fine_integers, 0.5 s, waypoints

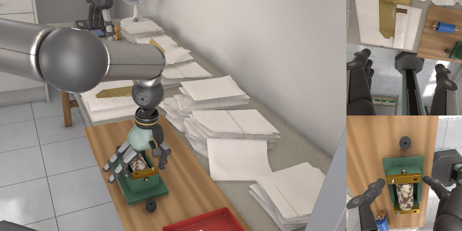R 489 -347 98, -1 0 -100, -100 6 1, 79, tips 0 -50 145, 23 101 130, 0 47 147, -23 102 130. L 544 133 320, 0 0 -100, 0 -100 0, 126, tips 0 76 145, 23 -74 147, 0 -74 147, -23 -74 147. Base. Camera 174 -1005 726, 43 73 -53, 88 -48 6
48866,-34712,9846,21463,-22795,-74,7914,0,-5006,14482,2303,10078,13029,0,4678,14655,-2303,10163,12999,54365,13271,32049,-31403,2,26,12610,0,7573,14486,2303,-7403,14656,0,-7403,14656,-2303,-7403,14656,0,0,0

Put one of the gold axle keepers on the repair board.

48834,-34797,9228,21363,-22895,-95,5739,0,-4895,14486,2303,10290,12872,0,4294,14655,-2303,10184,12886,54361,13281,32044,-31402,2,30,12610,0,7573,14486,2303,-7403,14656,0,-7403,14656,-2303,-7403,14656,-11,11,-1
